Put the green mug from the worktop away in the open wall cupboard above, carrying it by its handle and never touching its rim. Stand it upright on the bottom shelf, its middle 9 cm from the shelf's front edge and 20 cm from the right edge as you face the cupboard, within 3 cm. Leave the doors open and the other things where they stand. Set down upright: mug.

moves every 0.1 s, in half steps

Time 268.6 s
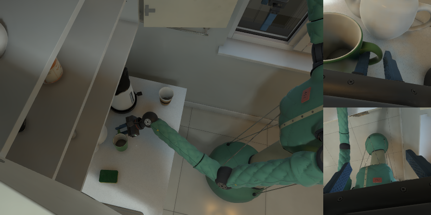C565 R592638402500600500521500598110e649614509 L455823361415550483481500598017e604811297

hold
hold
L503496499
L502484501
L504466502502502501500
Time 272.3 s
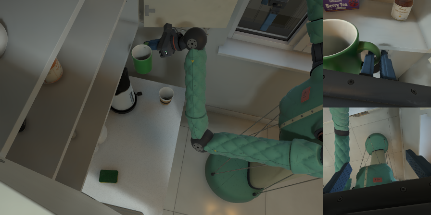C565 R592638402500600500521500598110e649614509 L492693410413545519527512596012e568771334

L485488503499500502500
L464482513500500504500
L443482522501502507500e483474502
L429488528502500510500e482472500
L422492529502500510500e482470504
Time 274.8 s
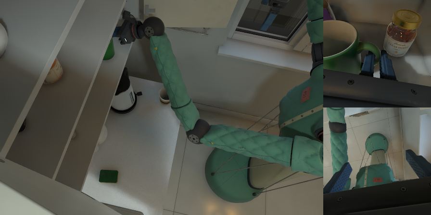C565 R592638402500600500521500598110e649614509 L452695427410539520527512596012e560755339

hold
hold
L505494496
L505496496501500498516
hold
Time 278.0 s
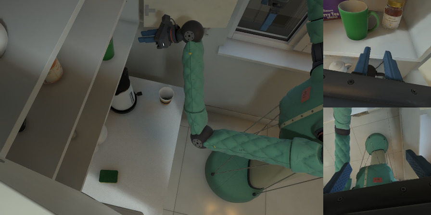C565 R592639402500600500521500598110e649614509 L489690419410539520526512596028e568768338

done
